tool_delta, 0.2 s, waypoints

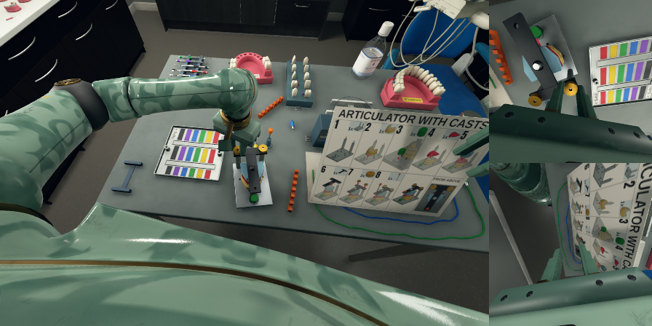R 386 288 172, 0 100 0, -1 0 100, 32. L -20 473 321, -1 100 1, -88 -1 48, 24. Base. Head 15 60. Camera 593, 0 87 50, 100 0 0

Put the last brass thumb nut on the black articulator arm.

R500500500 L502499503500501557496 B500500500 E500500
